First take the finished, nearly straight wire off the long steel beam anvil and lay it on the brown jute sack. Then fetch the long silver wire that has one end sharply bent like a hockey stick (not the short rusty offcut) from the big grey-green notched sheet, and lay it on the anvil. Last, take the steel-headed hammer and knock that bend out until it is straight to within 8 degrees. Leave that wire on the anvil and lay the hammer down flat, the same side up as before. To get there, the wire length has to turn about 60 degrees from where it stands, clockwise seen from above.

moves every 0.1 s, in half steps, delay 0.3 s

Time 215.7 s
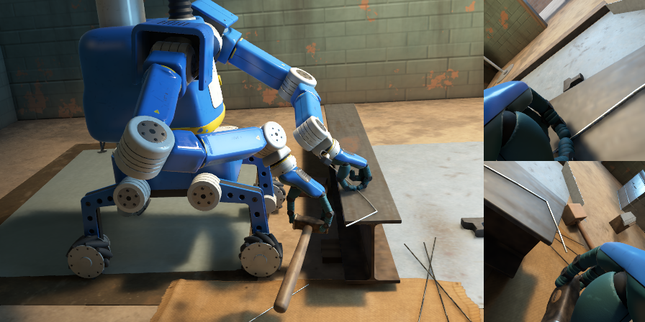C520 R529642534491600501593509463056t514512624i525578625m498589626e447574490 L570647584510599503404511474000t518461605i519448609m507456563e538586659

Lt500499499i500501499
Lt500501500i500499500
Lt500503500i500497501
Lt500505500i500494501
Lt500508502i499488500m500501505
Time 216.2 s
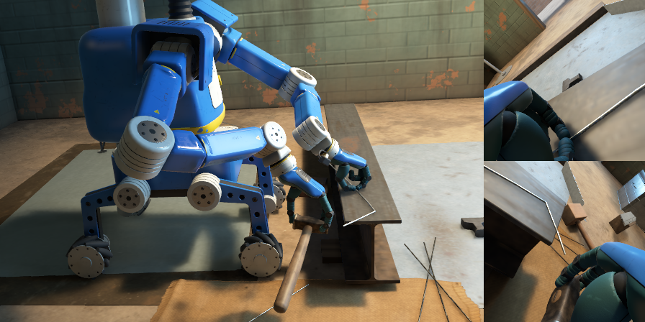C520 R529642534491600501593509463056t514512624i525578625m498589626e447574490 L569647584510599503404511475000t518461605i519448608m507456563e538586659

Lt500503501i498488500m500500506
Lt500501501i498492499m500500506
Lt500501501i499500500m500500506
L500502500i500503500m500501505
